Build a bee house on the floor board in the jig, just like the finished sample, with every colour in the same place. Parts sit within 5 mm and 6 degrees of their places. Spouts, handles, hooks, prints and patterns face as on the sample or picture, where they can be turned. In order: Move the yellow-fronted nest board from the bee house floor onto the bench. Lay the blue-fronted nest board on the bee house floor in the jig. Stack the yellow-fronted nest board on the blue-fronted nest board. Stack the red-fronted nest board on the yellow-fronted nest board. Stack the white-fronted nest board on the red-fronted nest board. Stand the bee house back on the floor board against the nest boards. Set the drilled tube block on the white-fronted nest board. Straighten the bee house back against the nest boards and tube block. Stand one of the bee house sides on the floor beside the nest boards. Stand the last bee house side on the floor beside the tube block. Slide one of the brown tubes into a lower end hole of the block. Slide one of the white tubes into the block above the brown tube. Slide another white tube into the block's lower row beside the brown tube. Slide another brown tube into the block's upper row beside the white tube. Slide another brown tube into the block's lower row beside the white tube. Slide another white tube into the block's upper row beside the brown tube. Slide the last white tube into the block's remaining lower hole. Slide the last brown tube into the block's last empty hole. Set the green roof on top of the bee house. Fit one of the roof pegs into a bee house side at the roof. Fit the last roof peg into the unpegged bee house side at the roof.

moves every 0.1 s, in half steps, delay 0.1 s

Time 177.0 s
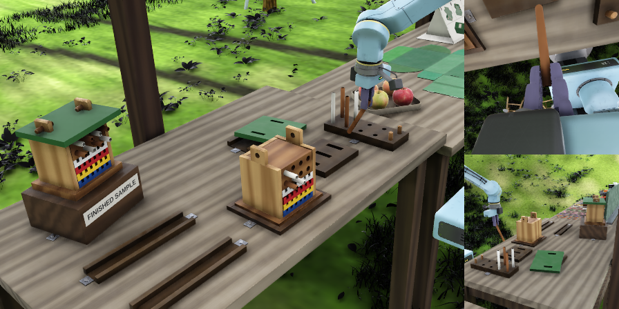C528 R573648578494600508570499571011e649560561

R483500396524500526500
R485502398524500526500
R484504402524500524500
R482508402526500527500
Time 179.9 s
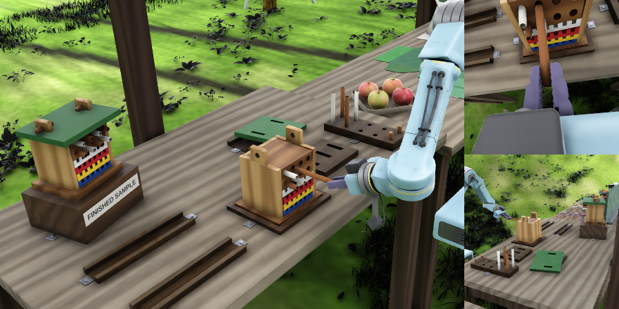C528 R539659508436543563570500571011e609582523

R490500509
R493500507
R497500504
hold
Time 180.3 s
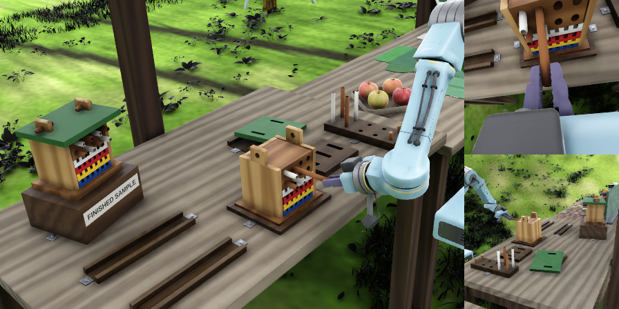C528 R537659510436543563570500571011e607582525

hold
hold
R495500503
R490500509
R483500517
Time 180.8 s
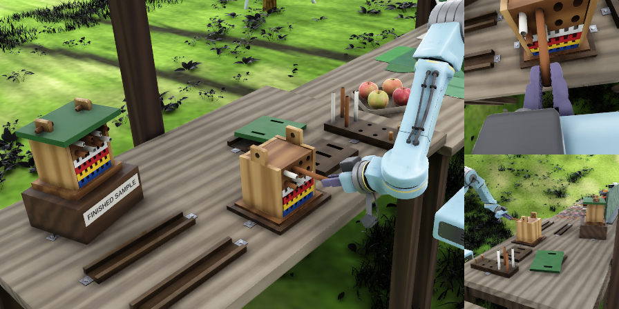C528 R536660511435543563570500571011e607582526

R476500524
R471500529
R468500531
R468500531
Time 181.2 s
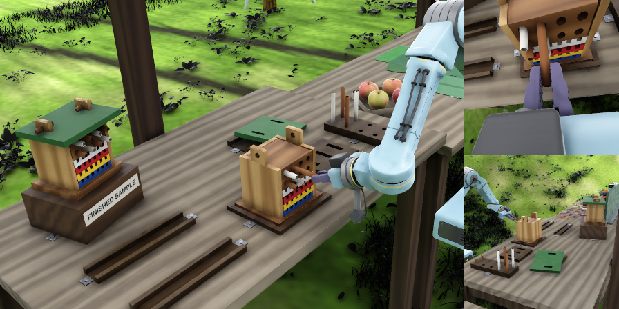C528 R531659516436543564570500571011e606583528

R468500531
R471500527
R476500524
R482500519
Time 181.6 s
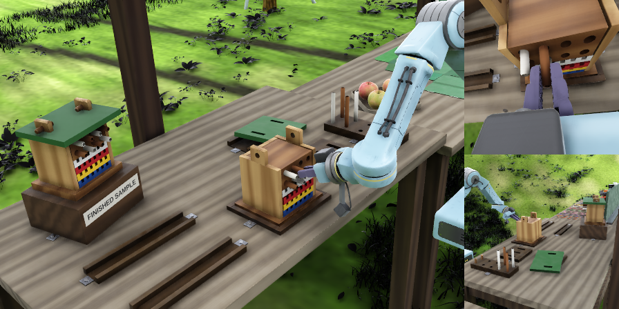C528 R524659523436543564570500571011e603584532

R488500512
R493500505
R495500503
hold
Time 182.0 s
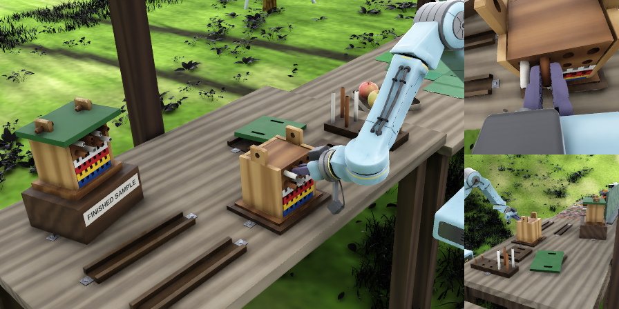C528 R522659525436542564570500571011e602584533

R500500500
hold
hold
R500500500500500500508
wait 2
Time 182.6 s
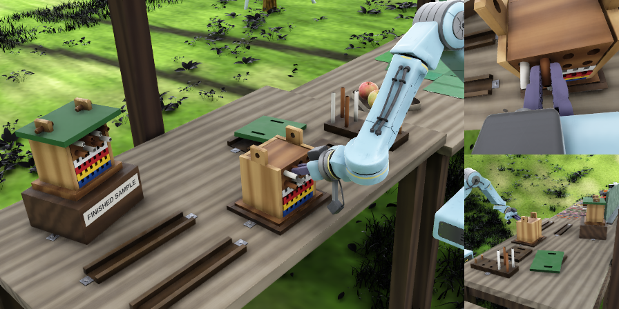C528 R522659525436542564570500571011e602584533

hold
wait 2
R498500498
hold
hold
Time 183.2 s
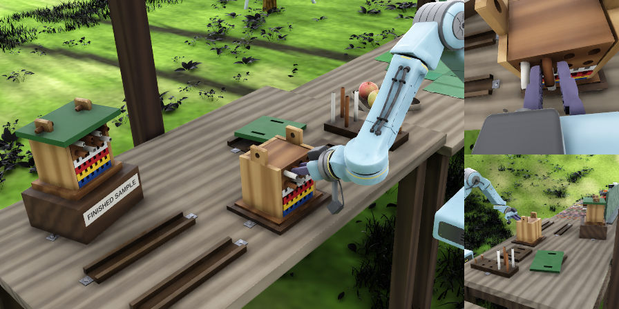C528 R522659525436542564570500571019e602584533

hold
R505500495
R512500488
R527500474
R539500464
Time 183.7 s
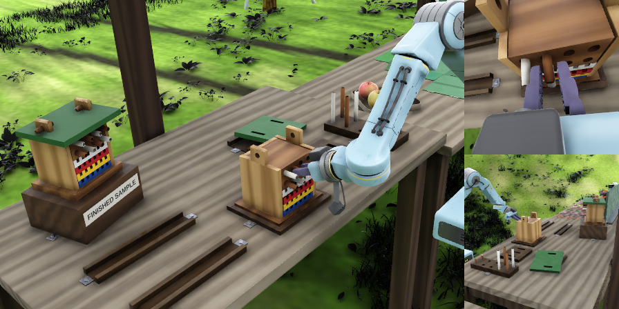C528 R524660523436542564570500571019e603584531

R548498459498500498500
R556496467497500495500
R560490504490500488500
R562486543481502481500
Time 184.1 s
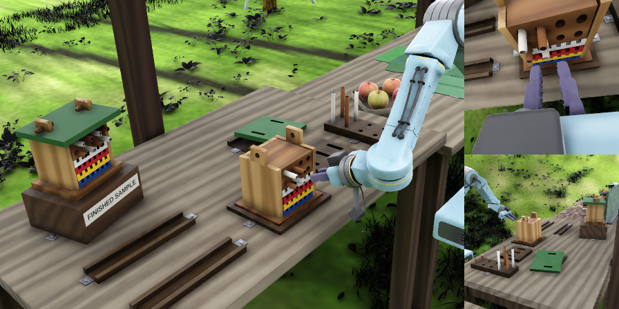C528 R533659516436544563570500571019e607581529

R559484571475502478500
R556484578476500476500
R555484584474500473500
R554486588474500473500
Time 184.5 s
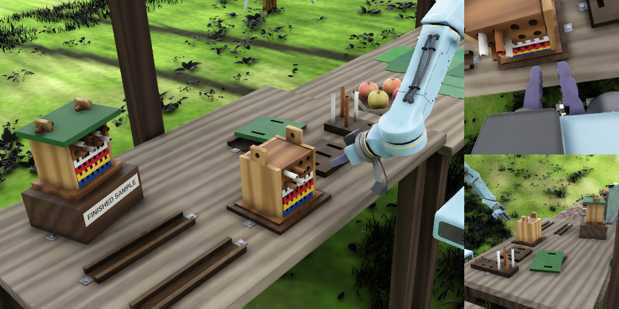C528 R547655531447566553570500571019e624567547

R550488588474500473500
R546490589474500473500
R541492590474500473500
R539494592474500473500
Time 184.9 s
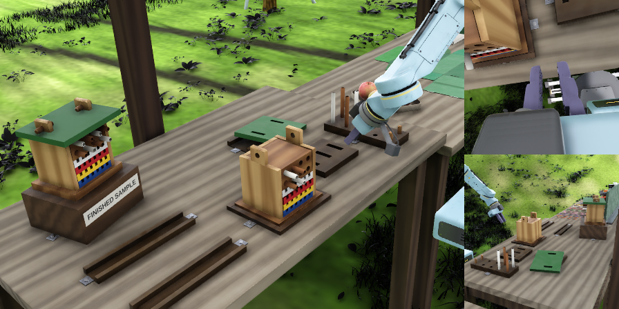C528 R557653548459582540570500571019e638562555

R537496594474500475500
R531498593476500476500
R528498596476500474500e506504550
R526502598474500473500
